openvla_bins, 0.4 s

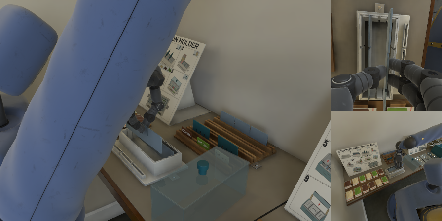R -66 35 881, -4 93 36, -83 17 -53, 0, tips 0 -10 176, 15 10 178, -15 10 178. Base. Camera 518, -1 -90 -44

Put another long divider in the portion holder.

128 133 130 128 129 125 0 128 128 128 128 128 128 128 128 128 128 128 128
